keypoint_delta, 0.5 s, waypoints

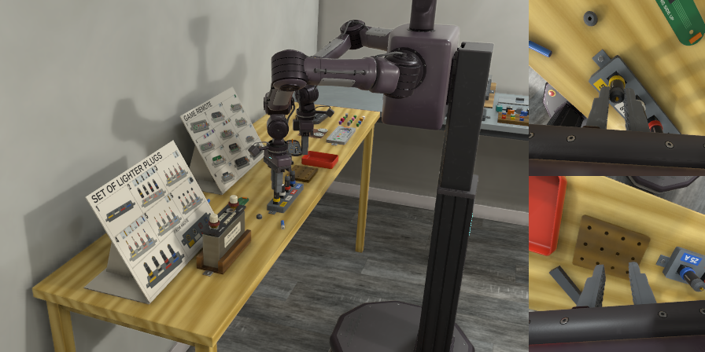R 153 754 1990, 0 100 0, 3 0 -100, 28. L 46 785 1723, 0 100 0, -41 0 91, 17. Base. Camera 1661, 0 40 92, 100 -1 0

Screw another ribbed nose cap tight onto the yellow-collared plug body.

R500500500 L500500499496500511504499490 B500500500
